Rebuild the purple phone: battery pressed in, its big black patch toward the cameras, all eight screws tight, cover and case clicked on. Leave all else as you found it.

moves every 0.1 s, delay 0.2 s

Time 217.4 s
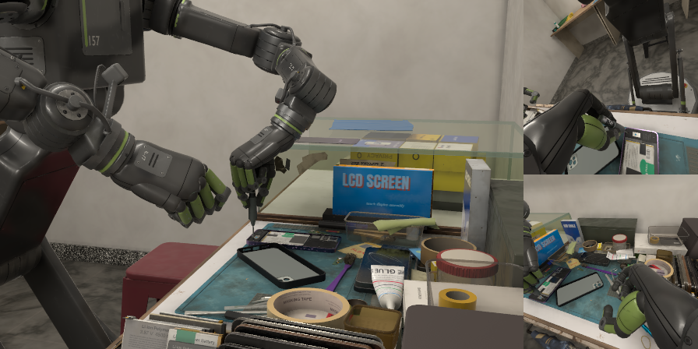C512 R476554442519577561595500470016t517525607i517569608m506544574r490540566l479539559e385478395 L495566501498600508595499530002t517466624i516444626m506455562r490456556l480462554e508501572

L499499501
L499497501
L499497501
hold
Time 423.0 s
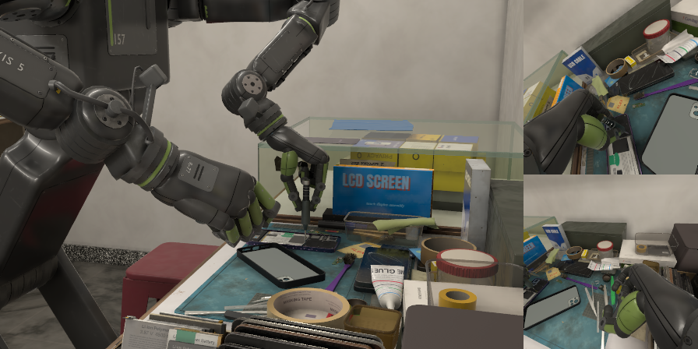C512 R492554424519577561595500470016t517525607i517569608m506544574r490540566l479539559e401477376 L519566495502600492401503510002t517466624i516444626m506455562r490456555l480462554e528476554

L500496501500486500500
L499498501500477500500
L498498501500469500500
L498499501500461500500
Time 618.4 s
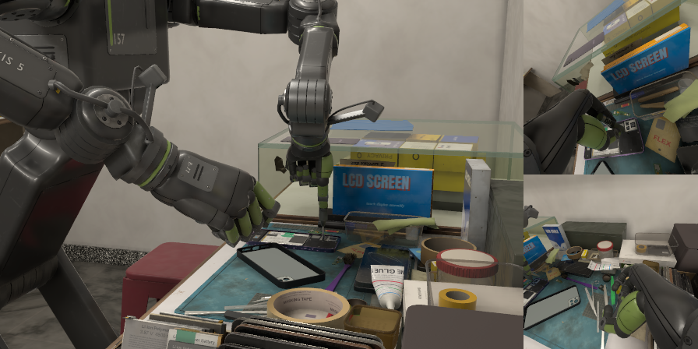C512 R492554424519577561595500470016t517525607i517569608m506544574r490540566l479539559e401477376 L526566500508600505492505400002t517466624i516444626m506455562r490456555l480462554e525486538

L500502502500523500500
L500502502500520500500
L499502502500516501500
L499502502500510501500
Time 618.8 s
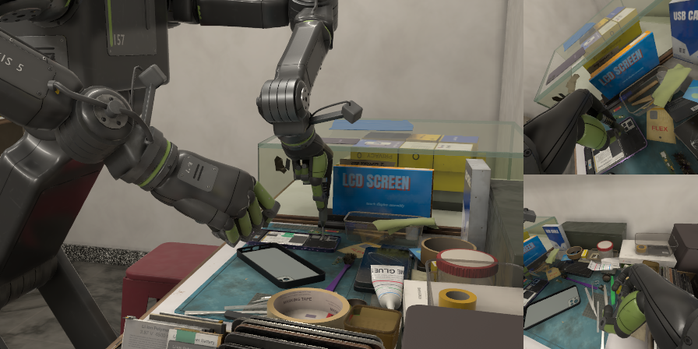C512 R492554424519577561595500470016t517525607i517569608m506544574r490540566l479539559e401478376 L526567501510600502460505408002t517466624i516444626m506455562r490456555l480462554e525482539

hold
hold
hold
hold
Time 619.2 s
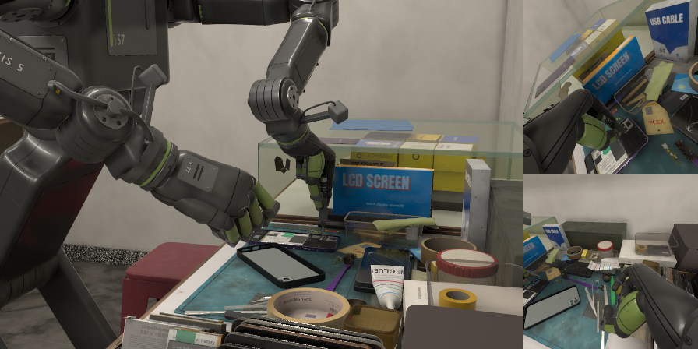C512 R492554424519577561595500470016t517525607i517569608m506544574r490540566l479539559e401478376 L526567501509600500446505416002t517466624i516444626m506455562r490456555l480462554e526480540

hold
hold
hold
hold
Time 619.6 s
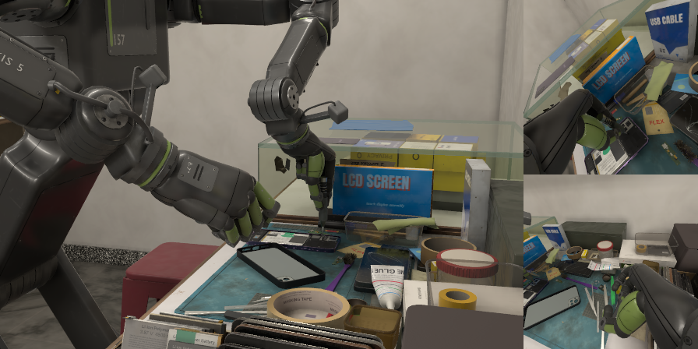C512 R492554424519577561595500470016t517525607i517569608m506544574r490540566l479539559e401478376 L526566501509600500446505416002t517466624i516444626m506455562r490456555l480462554e526480540

hold
hold
L499502502500506500500
L500502502500513500500
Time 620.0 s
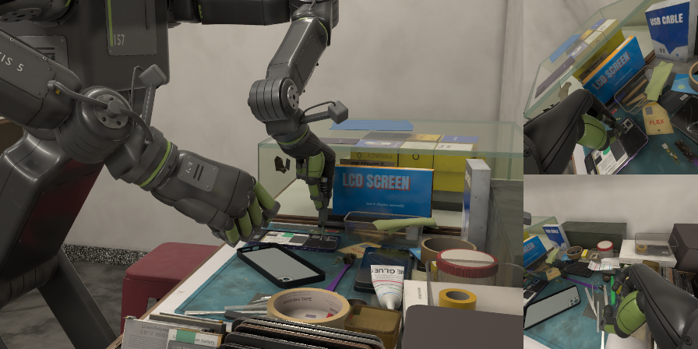C512 R492554424519577561595500470016t517525607i517569608m506544574r490540566l479539559e401478376 L526566501509600500446505416002t517466624i516444626m506455562r490456555l480462554e526480540

L500502502500518500500e501503508
L499502502500521500500e503506514
L499502503500522500500e503507518
L500502503500523500500e502505516
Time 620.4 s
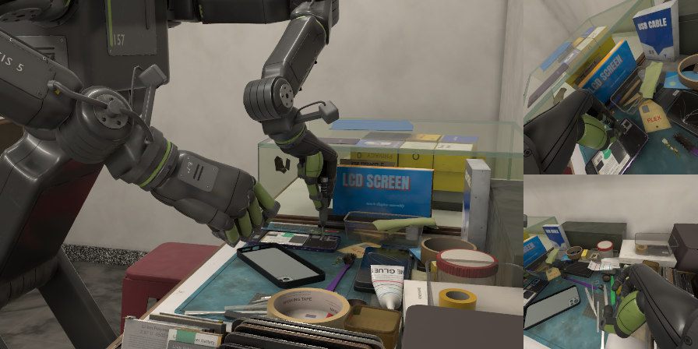C512 R492554424519577561595500470016t517525607i517569608m506544574r490540566l479539559e401478376 L527567501509600499434505425002t517466624i516444626m506455562r490456555l480462554e526479541

L500502502500523500500
L500502502500523500500
L500502501500522500500
L500502501501522500500
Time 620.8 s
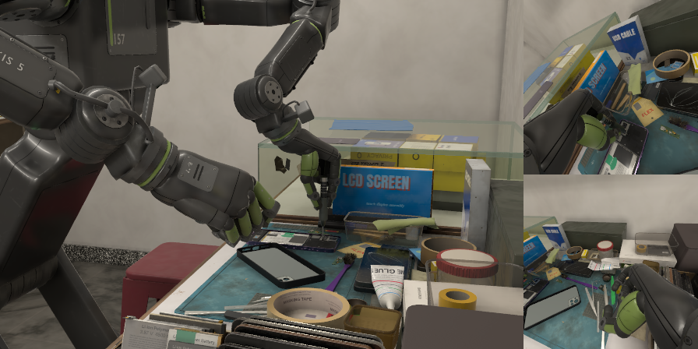C512 R492554424519577561595500470016t517525607i517569608m506544574r490540566l479539559e401477376 L527567501508600495411505455002t517466624i516444626m506455562r490456555l480462554e528479550

L500502502501523500500
L500502502500523500500
L500502502500523501500e501494518
L499502501500522501500e500502525
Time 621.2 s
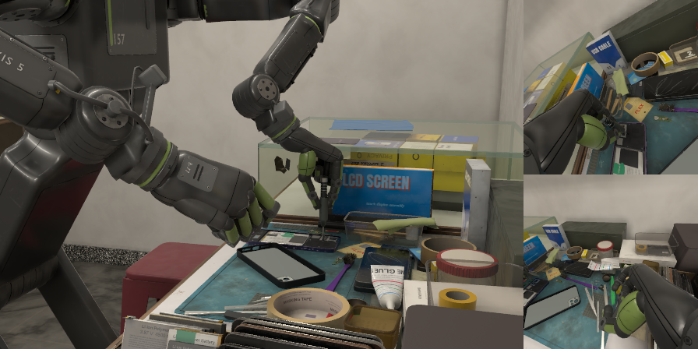C512 R492554424519577561595500470016t517525607i517569608m506544574r490540566l479539559e401477376 L527567501507600494402506482002t517466624i516444626m506455562r490456555l480462554e528475553

L499502501500520500500e499508527
L500502502500516500500e499509525
L499502502500510500500
hold
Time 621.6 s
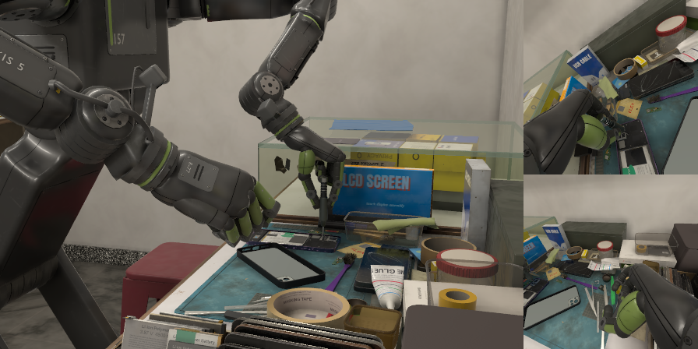C512 R492554424519577561595500470016t517525607i517569608m506544574r490540566l479539559e401477376 L527567500504600492401505513002t517466624i516444626m506455562r490456555l480462554e528475563

hold
hold
hold
hold
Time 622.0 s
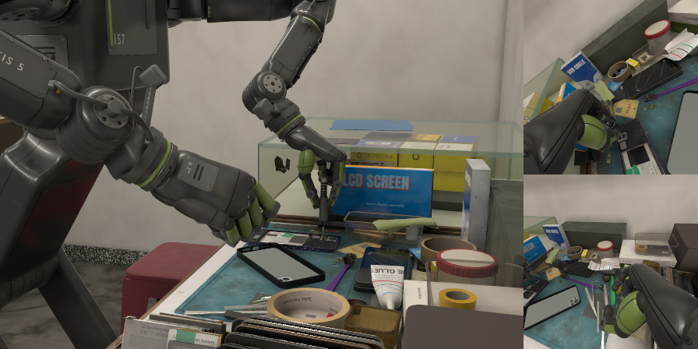C512 R492555424519577561595500470016t517525607i517569608m506544574r490540566l479539559e401477376 L527567500503600491403505522002t517466624i516444626m506455562r490456555l480462554e528475566

hold
hold
hold
hold
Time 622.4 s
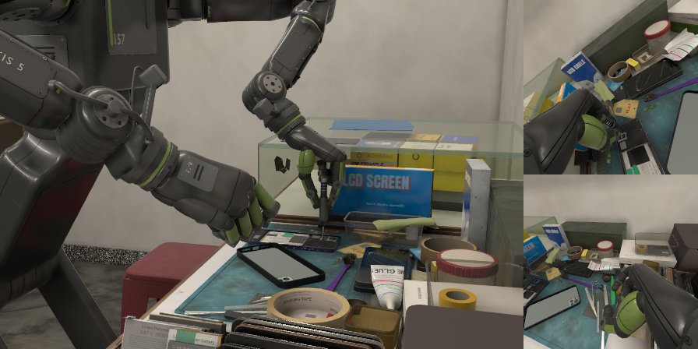C512 R492554424519577561595500470016t517525607i517569608m506544574r490540566l479539559e401477376 L527567501503600491403505522002t517466624i516444626m506455562r490456555l480462554e528475566

hold
hold
L499500502e500504503
L500498502e499506506
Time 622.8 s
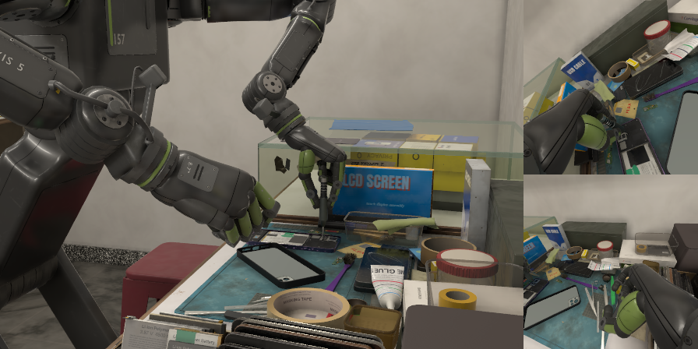C512 R492554424519577561595500470016t517525607i517569608m506544574r490540566l479539559e401477376 L527567500503600491403505522002t517466624i516444626m506455562r490456555l480462554e528475566

L500495502e499505507
L499493501500498500500e499504505
L499495501500492500500
L499497502500485500500
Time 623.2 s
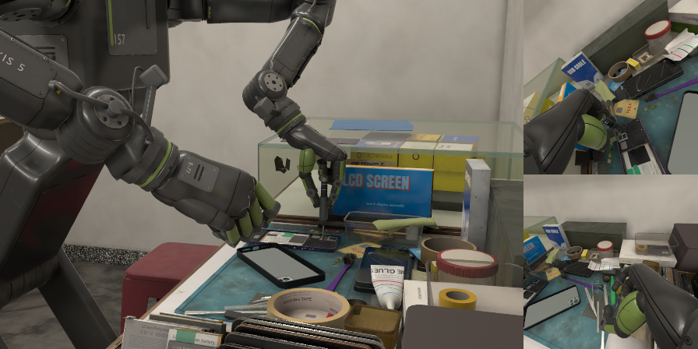C512 R492554424519577561595500470016t517525607i517569608m506544574r490540566l479539559e401478376 L527565501503600492402505521002t517466624i516444626m506455562r490456555l480462554e527477569

L499498501500475500500
L499499501500466500500e501515472
L498499501500457500500e499517463
L498498500500450500500
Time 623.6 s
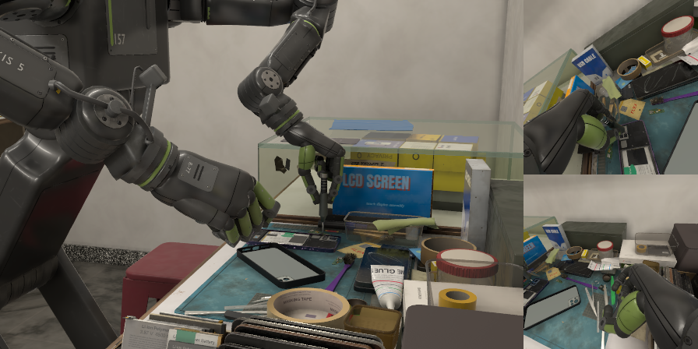C512 R492554424519577561595500470016t517525607i517569608m506544574r490540566l479539559e401478376 L527564501505600492400505499002t517466624i516444626m506455562r490456555l480462554e528481565

L497498500500446500500e496510460
L497499500500445500500e495505462
L498498499501445499500e495499468
L498499500500445500500e495499474
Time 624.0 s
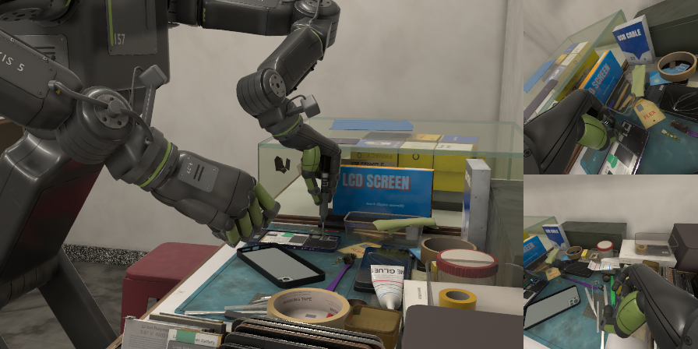C512 R492555424519577561595500470016t517525607i517569608m506544574r490540566l479539559e401478376 L527564501508600497425504434002t517466624i516444626m506455562r490456555l480462554e527487550

L499498500500446500500e496496480
L499499500500446500500e497502489
L500499499499445500500
L499500499499445500500
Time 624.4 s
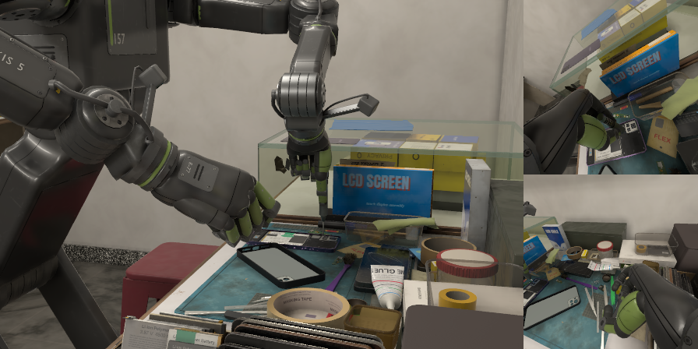C512 R492554424519577561595500470016t517525607i517569608m506544574r490540566l479539559e401477376 L526564501508600505496505400002t517466624i516444626m506455562r490456555l480462554e525487539

L500500500500446500500
L500500500500446500500
L500500500499445500500
L501500501499447500500
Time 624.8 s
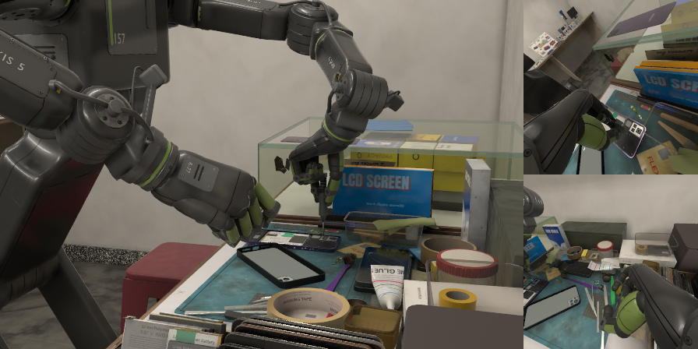C512 R492554424519577561595500470016t517525607i517569608m506544574r490540566l479539559e401477376 L526564500502600509570505429002t517466624i516444626m506455562r490456555l480462554e525491541

L501500502500453500500
L500500501500461500500
L499500501499471500500
L500499501499479499500
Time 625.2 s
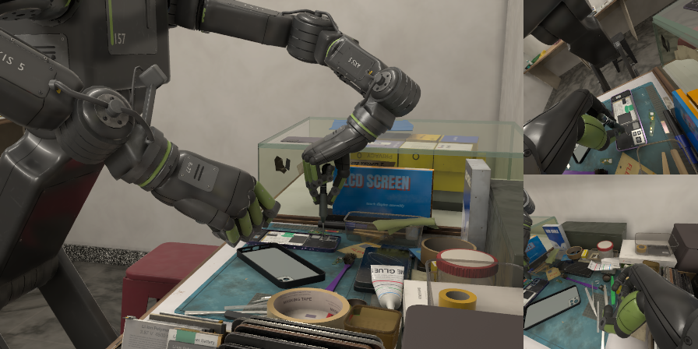C512 R492554424519577561595500470016t517525607i517569608m506544574r490540566l479539559e401477376 L526564499495600508600505498002t517466624i516444626m506455562r490456555l480462554e526495555

L500499501500489499500
hold
hold
hold
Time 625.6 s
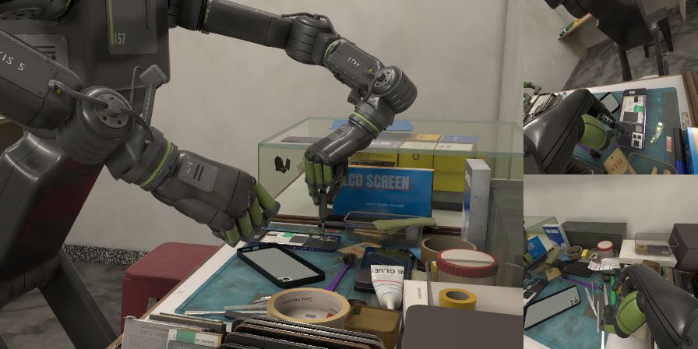C512 R492554424519577561595500470016t517525607i517569608m506544574r490540566l479539559e401477376 L526565499493600506595505530002t517466624i516444626m506455562r490456555l480462554e525496564

hold
L499501501
L500503501
L500503501
L499502501
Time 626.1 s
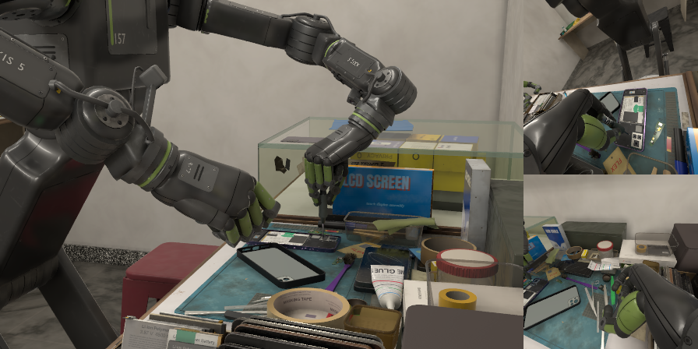C512 R492554424519577561595500470016t517525607i517569608m506544574r490540566l479539559e401477376 L526565499493600506595505530002t517466624i516444626m506455562r490456555l480462554e525496564

L499501501
L499501502
L499502502
hold
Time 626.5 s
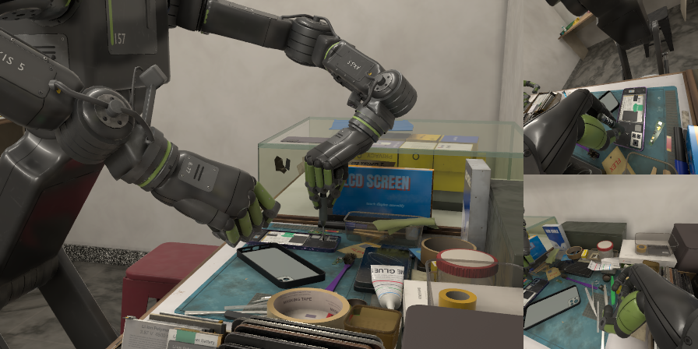C512 R492554424519577561595500470016t517525607i517569608m506544574r490540566l479539559e401477376 L526566499493600506595505530002t517466624i516444626m506455562r490456555l480462554e525497564

hold
hold
L500499501
L500497501
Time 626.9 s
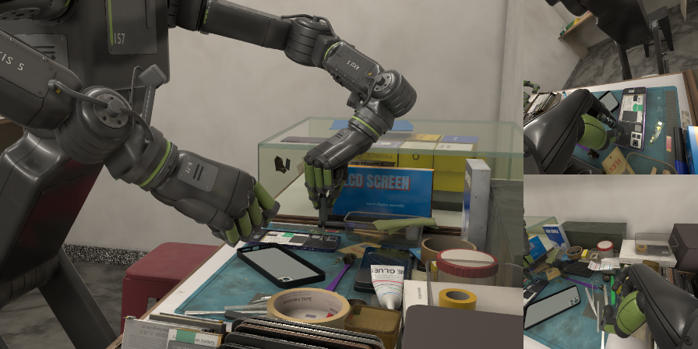C512 R492554424519577561595500470016t517525607i517569608m506544574r490540566l479539559e401477376 L526566499493600506595505530002t517466624i516444626m506455562r490456555l480462554e525497564

L499497501
hold
L499500502
L499501502
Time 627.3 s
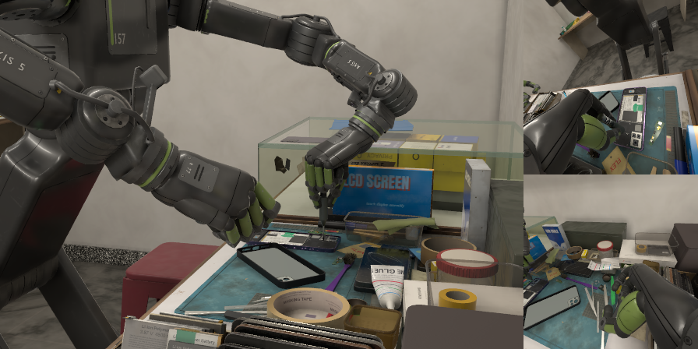C512 R492555424519577561595500470016t517525607i517569608m506544574r490540566l479539559e401477376 L526566499493600506595505530002t517466624i516444626m506455562r490456555l480462554e525497564

L499502501
hold
L499501501
L499502502
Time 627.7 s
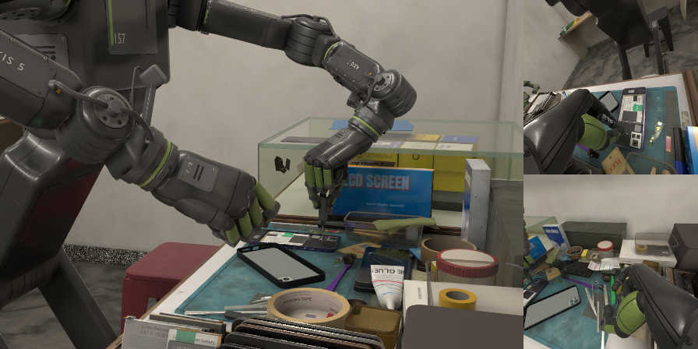C512 R492554424519577561595500470016t517525607i517569608m506544574r490540566l479539559e401477376 L526566499493600506595505530002t517466624i516444626m506455562r490456555l480462554e525497564

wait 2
L499502502500505500500
L499502502500511500500
L499502501500515500500
L499502501500518500500
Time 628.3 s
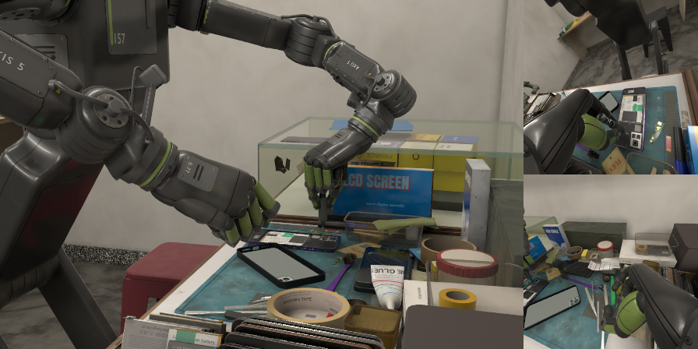C512 R492554424519577561595500470016t517525607i517569608m506544574r490540566l479539559e401477376 L526566499493600506597505525002t517466624i516444626m506455562r490456555l480462554e525497562

L499502502500519500500
L499502502500519500500
L499502502500519500500
L499502502500519500500
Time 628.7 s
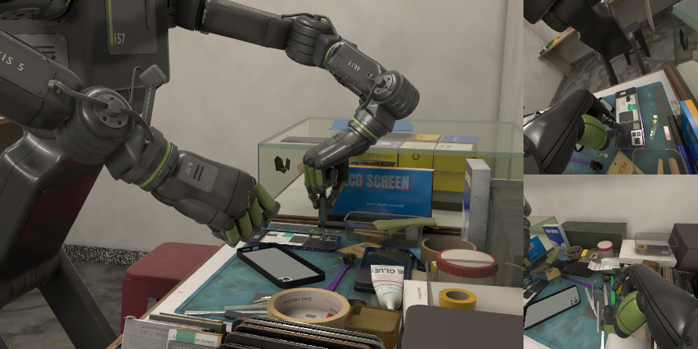C512 R492554424519577561595500470016t517525607i517569608m506544574r490540566l479539559e401477376 L526566499495600507600505503002t517466624i516444626m506455562r490456555l480462554e525496556

L499502502500517500500
L499502501500514500500
L499502501500508500500
hold
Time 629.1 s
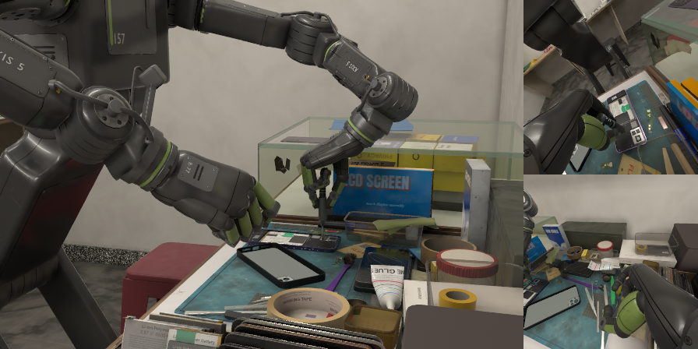C512 R492554424519577561595500470016t517525607i517569608m506544574r490540566l479539559e401477376 L526566499497600509597505475002t517466624i516444626m506455562r490456555l480462554e525496549

hold
hold
hold
hold
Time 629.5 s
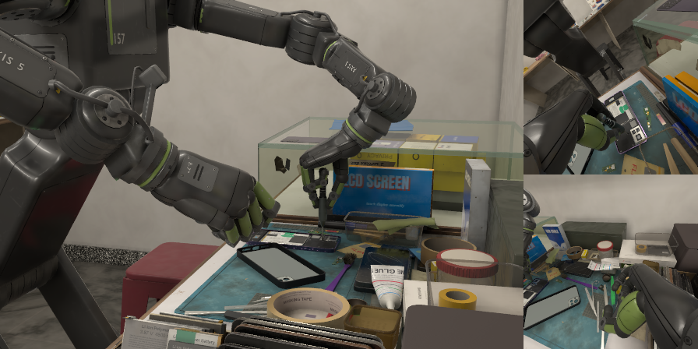C512 R492554424519577561595500470016t517525607i517569608m506544574r490540566l479539559e401477376 L526566499497600509595505470002t517466624i516444626m506455562r490456555l480462554e525496549

hold
hold
hold
hold
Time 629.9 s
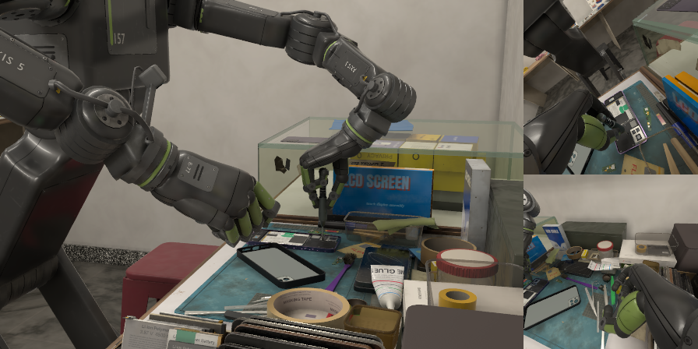C512 R492554424519577561595500470016t517525607i517569608m506544574r490540566l479539559e401477376 L526566499497600509595505470002t517466624i516444626m506455562r490456555l480462554e525496549

hold
L499502502500507500500
L499502502500513500500
L499502501500518500500
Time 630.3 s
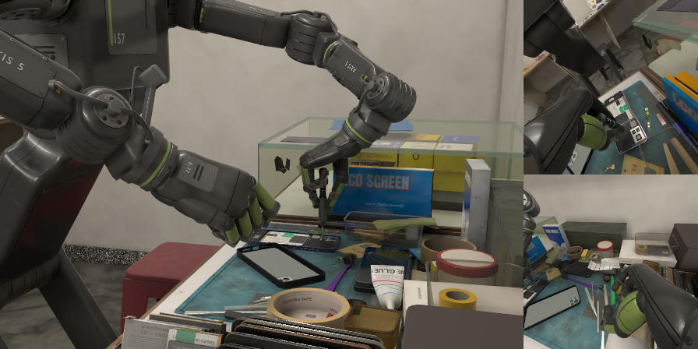C512 R492554424519577561595500470016t517525607i517569608m506544574r490540566l479539559e401477376 L526566499497600509595505470002t517466624i516444626m506455562r490456555l480462554e525496549

L499502501500520500500
L499502502500521500500
L499502502500522500500
L499502502500522500500
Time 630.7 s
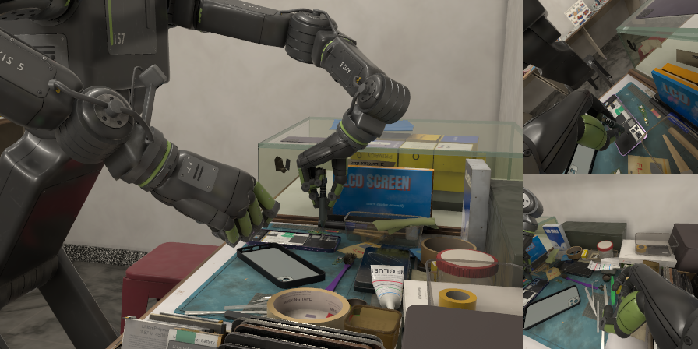C512 R492554424519577561595500470016t517525607i517569608m506544574r490540566l479539559e401477376 L526566499500600509584505446002t517466624i516444626m506455562r490456555l480462554e524494543

L499502502500522500500
L499502502500522500500
L499502502500522500500
L499502502500522500500
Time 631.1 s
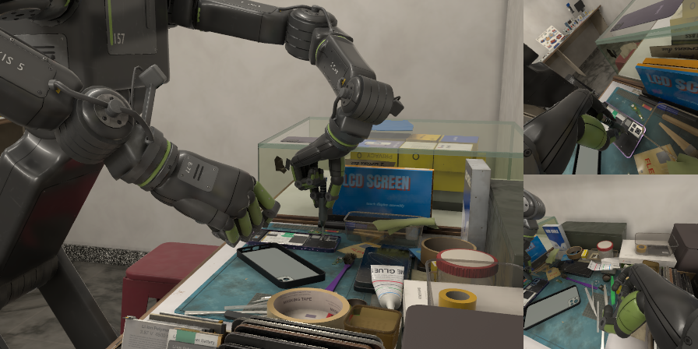C512 R492554424519577561595500470016t517525607i517569608m506544574r490540566l479539559e401477376 L526566500503600509562505422002t517466624i516444626m506455562r490456555l480462554e524493540

L499502502500521500500
L499502502500519500500
L499502502500516500500
L499502501500510500500
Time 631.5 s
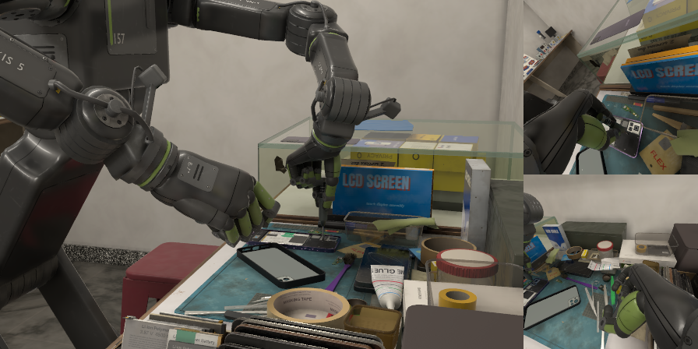C512 R492554424519577561595500470016t517525607i517569608m506544574r490540566l479539559e401477376 L526566500505600508539505408002t517466624i516444626m506455562r490456555l480462554e524491539

hold
hold
hold
hold
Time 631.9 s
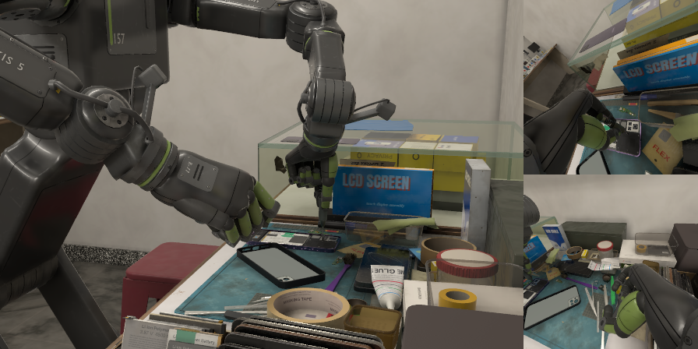C512 R492554424519577561595500470016t517525607i517569608m506544574r490540566l479539559e401477376 L526566500506600507525505403002t517466624i516444626m506455562r490456555l480462554e524490538

hold
hold
hold
hold
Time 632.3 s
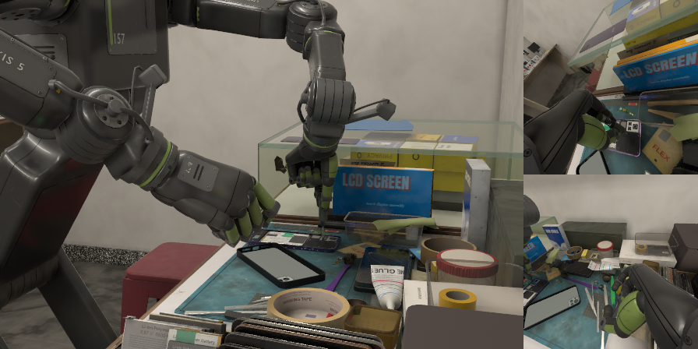C512 R492554424519577561595500470016t517525607i517569608m506544574r490540566l479539559e401477376 L526566500506600507525505403002t517466624i516444626m506455562r490456555l480462554e524490538

hold
hold
L500502501500506500500
L500502502500513500500
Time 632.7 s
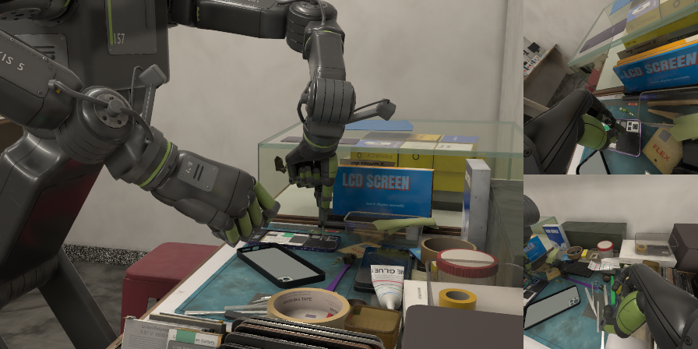C512 R492554424519577561595500470016t517525607i517569608m506544574r490540566l479539559e401477376 L526566500506600507525505403002t517466624i516444626m506455562r490456555l480462554e524490538

L499502502499518500500
L499502502499520500500
L499502502500521500500
L499502502500522500500
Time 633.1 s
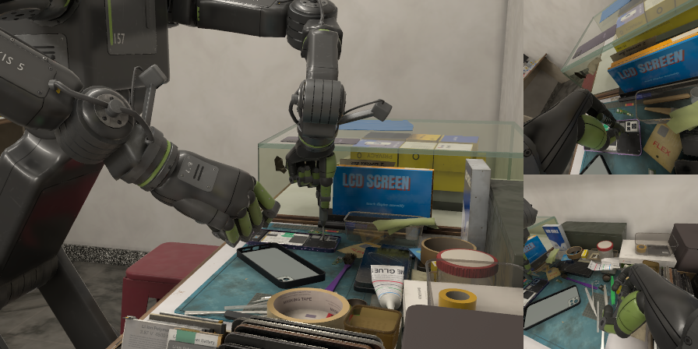C512 R492554424519577561595500470016t517525607i517569608m506544574r490540566l479539559e401477376 L526567500508600505505505400002t517466624i516444626m506455562r490456555l480462554e524488538

L499502502500522500500
L500502502500522500500
L500502502500522500500
L499502502500522501500
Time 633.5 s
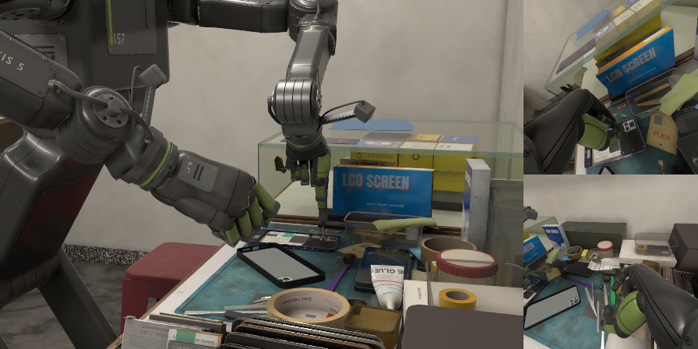C512 R492554424519577561595500470016t517525607i517569608m506544574r490540566l479539559e401477376 L526567501509600503474505404002t517466624i516444626m506455562r490456555l480462554e525485539

L500502502500521501500
L500502502500521500500
L499502502500519500500
L499502501500516500500
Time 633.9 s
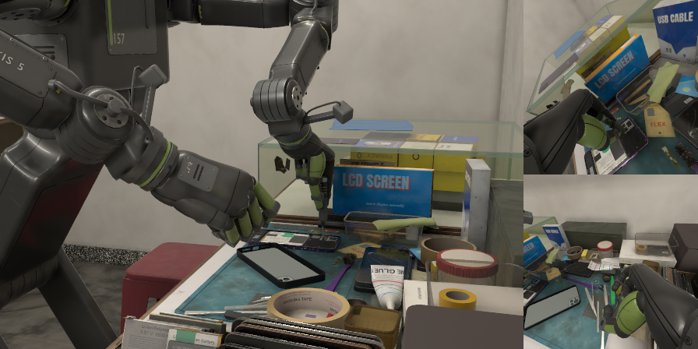C512 R492554424519577561595500470016t517525607i517569608m506544574r490540566l479539559e401477376 L526567501509600500446505416002t517466624i516444626m506455562r490456555l480462554e526481541

L499502501500510500500
hold
hold
hold
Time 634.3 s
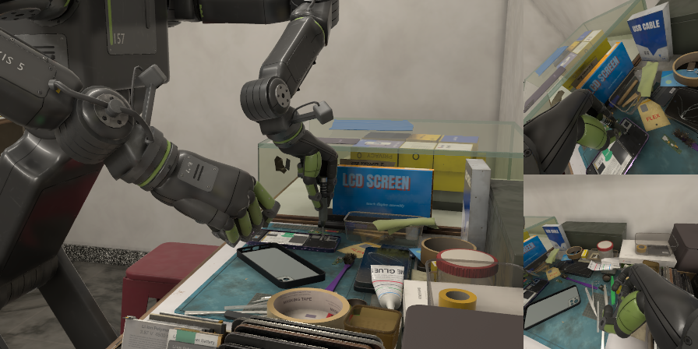C512 R492554424519577561595500470016t517525607i517569608m506544574r490540566l479539559e401477376 L526567501509600498431505428002t517466624i516444626m506455562r490456555l480462554e526479542

hold
hold
hold
hold
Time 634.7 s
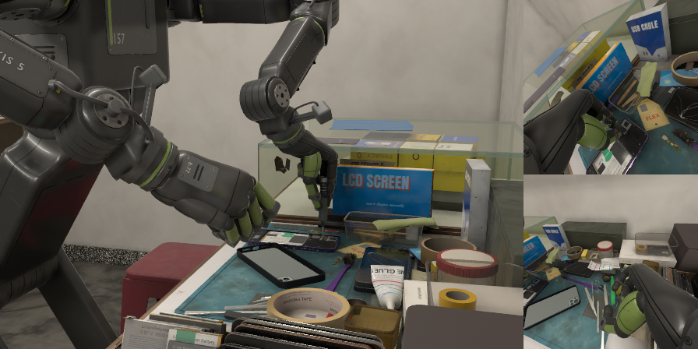C512 R492554424519577561595500470016t517525607i517569608m506544574r490540566l479539559e401477376 L526567501510600498431505428002t517466624i516444626m506455562r490456555l480462554e526479542

hold
hold
hold
L500502502500506500500e501504505
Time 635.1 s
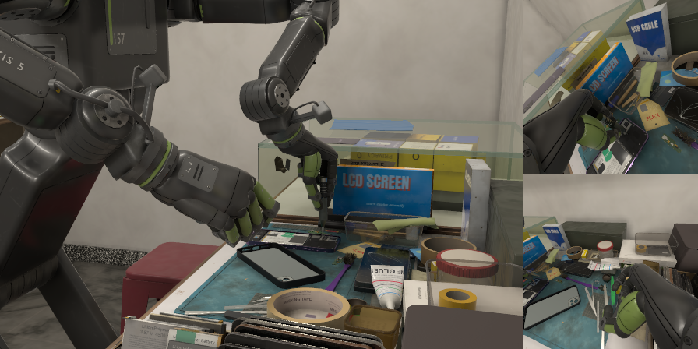C512 R492554424519577561595500470016t517525607i517569608m506544574r490540566l479539559e401477376 L526567501509600498431505428002t517466624i516444626m506455562r490456555l480462554e526479542

L500502502500513500500e502507511
L499502503500518501500e502506514
L499502503500520501500e502507517
L500502502500521500500
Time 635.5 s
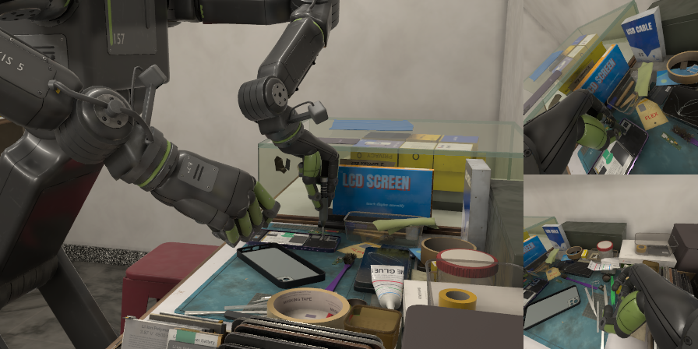C512 R492554424519577561595500470016t517525607i517569608m506544574r490540566l479539559e401478376 L527567501509600497422505437002t517466624i516444626m506455562r490456555l480462554e527480546

L500502501500522500500
L500502501500522500500
L500502501500522500500
L500502501500522500500
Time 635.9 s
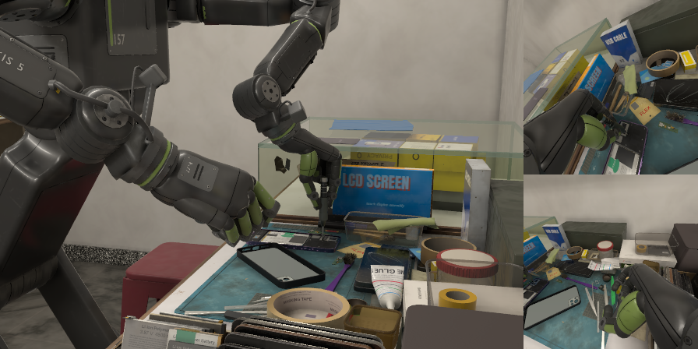C512 R492554424519577561595500470016t517525607i517569608m506544574r490540566l479539559e401478376 L527567501508600495408505460002t517466624i516444626m506455562r490456555l480462554e528480551

L500502501500522500500
L500502502500522500500
L499502502500521500500e500498519
L499502501500519500500e499505524
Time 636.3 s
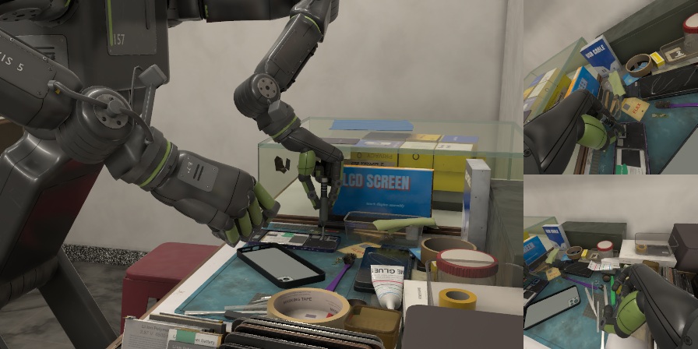C512 R492554424519577561595500470016t517525607i517569608m506544574r490540566l479539559e401478376 L527567501506600492400505495002t517466624i516444626m506455562r490456555l480462554e528474557

L499502501500516500500e499508523
L499502501500510500500
hold
hold
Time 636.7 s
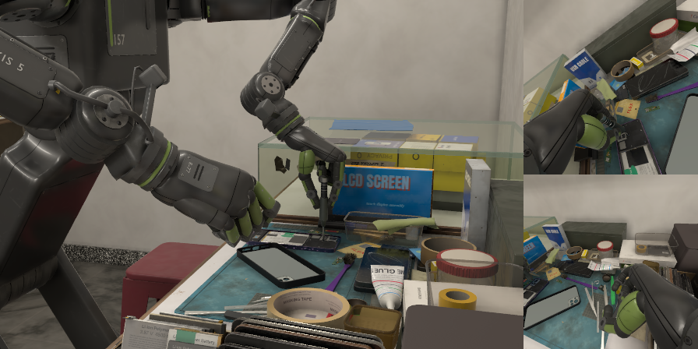C512 R492554424519577561595500470016t517525607i517569608m506544574r490540566l479539559e401478376 L527567501504600491402506518002t517466624i516444626m506455562r490456555l480462554e528475565

hold
L499502502
hold
hold
